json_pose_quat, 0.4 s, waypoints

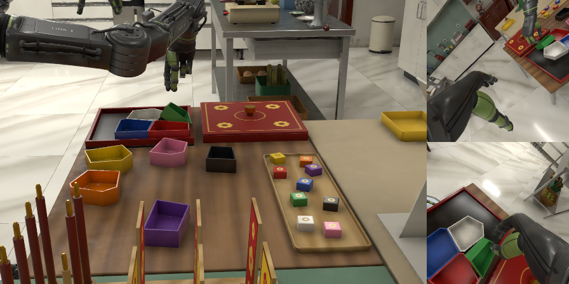R 556 -95 110, -21 -20 -96, 29 92 -26, 15, tips 15 31 124, 24 62 125, 6 62 125, -10 40 66, -21 39 59. L 500 275 275, 1 0 -100, -82 57 0, 96, tips 15 12 123, 21 -106 124, 4 -106 125, -13 -107 122, -28 -104 102. Base. Camera -78 -1327 495, 49 79 -37, 85 -53 -1
{"right": {"position": [0.556, -0.095, 0.110], "rotation": [0.087, -0.156, -0.977, 0.117], "gripper": 0.015, "thumb": [0.015, 0.031, 0.124], "index": [0.024, 0.062, 0.125], "middle": [0.006, 0.062, 0.125], "ring": [-0.010, 0.040, 0.066], "little": [-0.021, 0.039, 0.059]}, "left": {"position": [0.500, 0.275, 0.275], "rotation": [0.003, -0.466, 0.885, -0.001], "gripper": 0.096, "thumb": [0.015, 0.012, 0.123], "index": [0.021, -0.106, 0.124], "middle": [0.004, -0.106, 0.125], "ring": [-0.013, -0.107, 0.122], "little": [-0.028, -0.104, 0.102]}, "base": [0.000, 0.000, 0.000]}

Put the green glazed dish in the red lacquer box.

{"right": {"position": [0.562, -0.097, 0.050], "rotation": [0.178, -0.115, -0.975, 0.074], "gripper": 0.016, "little": [-0.020, 0.039, 0.059]}}
